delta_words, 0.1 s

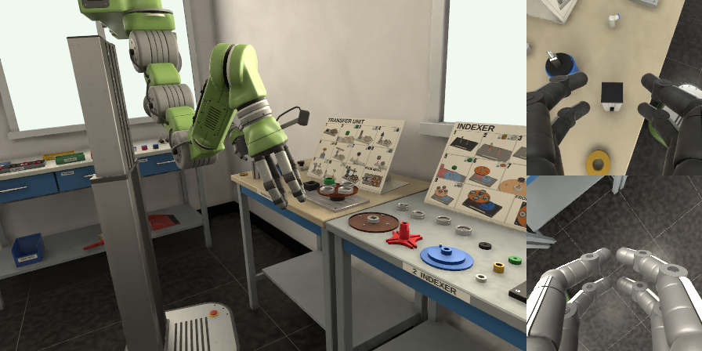R 34 208 605, 33 93 -15, -16 -10 -98, 4, tips 18 -10 147, 18 10 147, -18 10 147, -18 -10 147. L -82 333 1647, 55 70 -45, -64 0 -77, 56, tips 18 36 147, 18 -36 146, -18 -36 146, -18 36 146. Base. Camera 455, -2 26 97, 100 8 0

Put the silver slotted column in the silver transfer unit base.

R right 0 close 1t500500500i500500499m500500499r500500500 L right 4 down 10 near 2 tipaway 0 close 1t500500500i500500500m500501501r500500500 B500500500
